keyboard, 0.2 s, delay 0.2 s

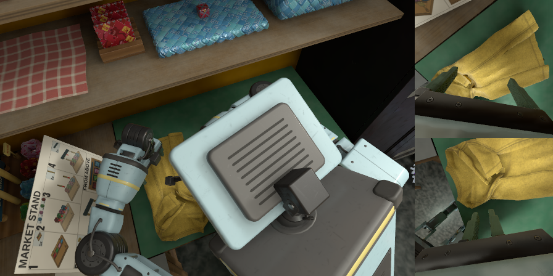R -64 843 290, -7 100 -2, -35 -1 93, 22. L -230 832 386, -2 100 1, 43 1 90, 110. Base. Camera 980, -3 86 52, 100 4 0

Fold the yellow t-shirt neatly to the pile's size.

L> d1 f2 w21 e8
